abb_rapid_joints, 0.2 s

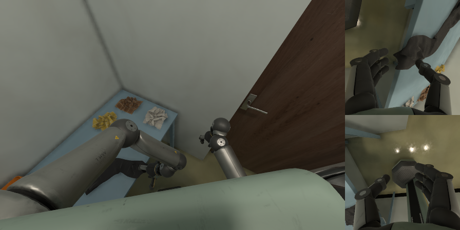R joints -12 10 -8 117 34 -105 107, 382 -271 935, 2 0 -100, -65 -76 -1, 57, tips 0 -38 145, 23 36 147, 0 36 147, -23 36 147. L joints 60 -15 -141 78 -85 -23 92, 319 124 831, 22 57 -79, 29 73 61, 60, tips 0 39 145, 23 -39 147, 0 -39 147, -23 -39 147. Torso joints 940. Base. Head -9 54. Camera 126 -13 1657, 57 -9 -81, -15 -99 0
T_ROB_R: MoveAbsJ [-11.8,10.2,-7.8,116.5,33.9,-104.6,107.1], vmax, fine, tool0;
T_ROB_R: g_MoveTo 56.6;
T_ROB_R: Set_thumb [0.0,-38.2,144.9];
T_ROB_R: Set_index [23.0,35.5,146.7];
T_ROB_R: Set_middle [0.0,36.1,146.6];
T_ROB_R: Set_ring [-23.0,36.0,146.7];
T_ROB_L: MoveAbsJ [60.5,-15.4,-140.8,78.0,-84.6,-23.5,92.2], vmax, fine, tool0;
T_ROB_L: g_MoveTo 60.2;
T_ROB_L: Set_thumb [0.0,38.9,145.0];
T_ROB_L: Set_index [23.0,-38.9,146.6];
T_ROB_L: Set_middle [0.0,-38.9,146.7];
T_ROB_L: Set_ring [-23.0,-38.9,146.6];
Set_torso [940.4];
Set_base [0.0,0.0,0.0];
Set_head [-8.7,54.3];

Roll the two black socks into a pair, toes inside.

T_ROB_R: MoveAbsJ [-11.8,10.2,-7.7,116.5,33.9,-104.6,107.1], vmax, fine, tool0;
T_ROB_R: g_MoveTo 57.1;
T_ROB_R: Set_thumb [0.0,-37.9,144.9];
T_ROB_R: Set_index [23.0,36.3,146.8];
T_ROB_R: Set_middle [0.0,36.4,146.7];
T_ROB_R: Set_ring [-23.0,36.4,146.8];
T_ROB_L: MoveAbsJ [59.8,-17.0,-143.0,76.1,-83.8,-21.9,92.2], vmax, fine, tool0;
T_ROB_L: g_MoveTo 61.2;
T_ROB_L: Set_thumb [0.0,41.0,145.0];
T_ROB_L: Set_index [23.0,-37.9,146.6];
T_ROB_L: Set_middle [0.0,-37.9,146.7];
T_ROB_L: Set_ring [-23.0,-37.9,146.6];
